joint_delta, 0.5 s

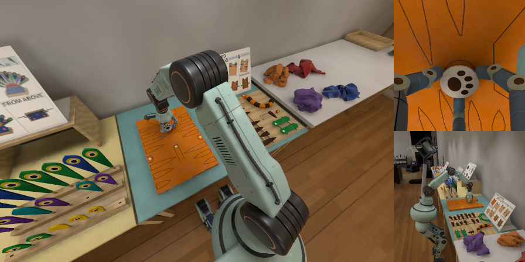R joints -11 39 85 -2 46 53, 538 110 51, 0 1 -100, 75 -66 0, 49, tips 0 -33 147, 29 16 146, -28 15 146. Torso joints 216. Base. Head -28 55. Camera 38 176 692, 50 -27 -82, -47 -88 0

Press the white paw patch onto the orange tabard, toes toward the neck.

R500510502500487496503t500498500i502501500m498501500 B500500500
